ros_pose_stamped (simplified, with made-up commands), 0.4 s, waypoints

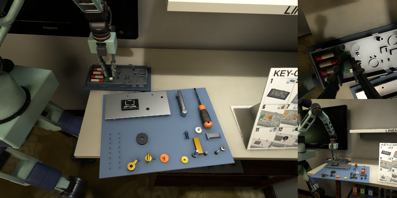R 255 300 46, 1 -1 -100, 99 16 1, 21. Base. Camera 506 -229 613, -7 59 -81, 99 16 3
pose: {position: {x: 0.2552, y: 0.3004, z: 0.0458}, orientation: {x: 0.649, y: 0.760, z: 0.000, w: 0.004}}
gripper: {position: 0.0215}
base: {forward: 0.0000, left: 0.0000, turn_left: 0.000}

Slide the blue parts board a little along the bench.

pose: {position: {x: 0.2722, y: 0.2965, z: 0.0802}, orientation: {x: 0.669, y: 0.744, z: 0.006, w: 0.003}}
gripper: {position: 0.0615}
